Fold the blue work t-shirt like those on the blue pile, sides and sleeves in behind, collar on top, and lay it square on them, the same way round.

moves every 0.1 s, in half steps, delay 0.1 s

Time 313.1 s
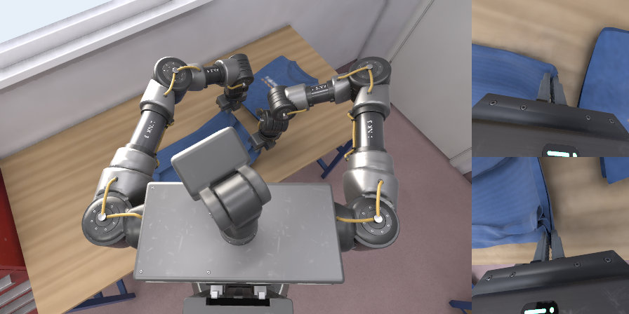C566 R515739363481598501584516552006e583647366 L486739409485598515585505553004e451647369

R474438485489500499500 L474436485501502489500e436434504
R473438482489500499500 L472436484501502489500e431434500
R469440481489500499500 L469440481501502489500e426446497
R470440479489498499500 L469440481501502489500e425454495
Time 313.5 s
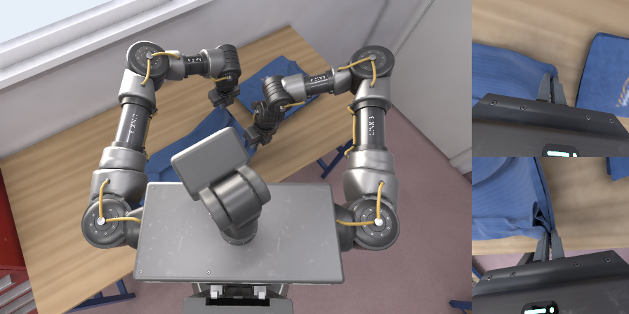C566 R509726359481598494584520551006e579636367 L480726405492598516586498551004e436632370

R468444480489498499500 L468444480501500489500e427456491
R468448480489500499500 L468448480502500487500e427464489
R467452477490500497500 L466452479503502488500
R465452476491500496500 L466452479503502488500
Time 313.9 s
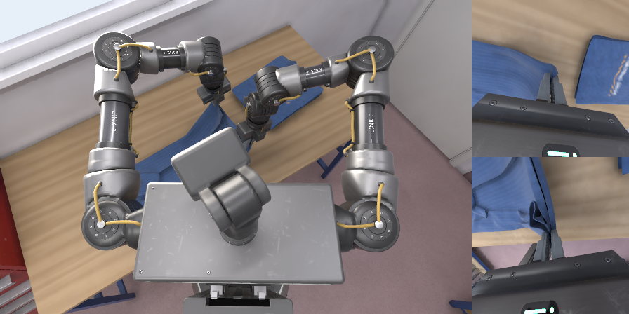C566 R503715355482597487584522550006e574629366 L474715401500598518586491551004e421625368

R463454475493500497500 L465454476503502488500
R460456476493500497500 L463454475504502487500
R461460475491500496500 L461458475506502487500
R461462475490500497500 L461462475506502487500
